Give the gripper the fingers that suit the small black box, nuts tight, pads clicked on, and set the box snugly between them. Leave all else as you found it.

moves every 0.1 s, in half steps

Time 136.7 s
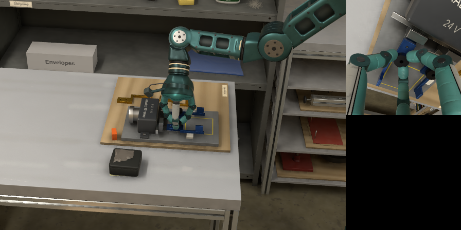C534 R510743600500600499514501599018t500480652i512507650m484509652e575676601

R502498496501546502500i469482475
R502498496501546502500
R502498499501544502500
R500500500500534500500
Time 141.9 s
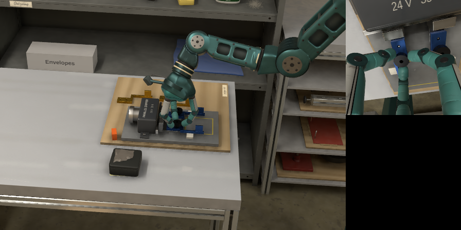C534 R511743600500600500572500569025t500478652i515509650m481511652e588686597

R501492497m500500499
R501476494
R515466505500494500500
R535464526500482500500t500499500i503502501m498501500
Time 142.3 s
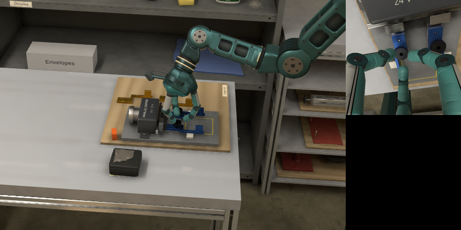C534 R513738600500600500570500572025t500478652i515509650m481511651e588686596

R556474545500472500500i505503502m498501501
R574484560499464498500
R585496565499460498500t500499501
R586502567499460498500i502501501
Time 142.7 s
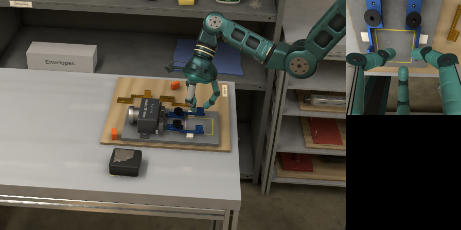C534 R526735611499600500552500585030t500476652i519511652m479512652e595689601

R577508561499464498500
R566514551499470498500
R547520539502478499500
R529524524502488499500
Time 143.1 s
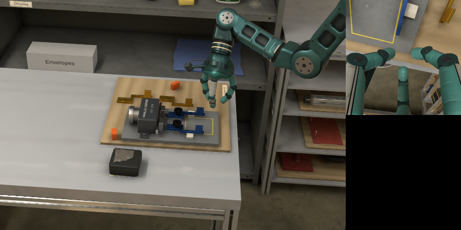C534 R541738622499600500531500595031t500476653i520512652m479512652e601691604

R513520510501494497500
hold
hold
hold
